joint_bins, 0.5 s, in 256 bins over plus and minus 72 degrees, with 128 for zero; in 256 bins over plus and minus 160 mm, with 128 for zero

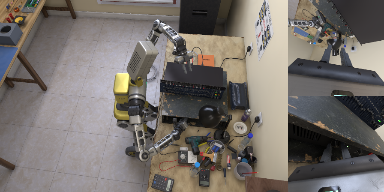R joints 13 59 -39 114 -69 29 -113, 406 -123 806, 37 85 -36, 72 -2 69, 28. L joints 144 39 -101 101 131 -66 6, 402 44 1205, 33 -54 -77, 85 53 0, 29. Torso joints 331. Base. Camera 248 -996 2587, -8 51 -85, 100 6 -6

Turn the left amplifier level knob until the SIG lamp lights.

121 126 133 130 128 123 111 28 128 128 128 128 128 128 128 68 128 128 128 128
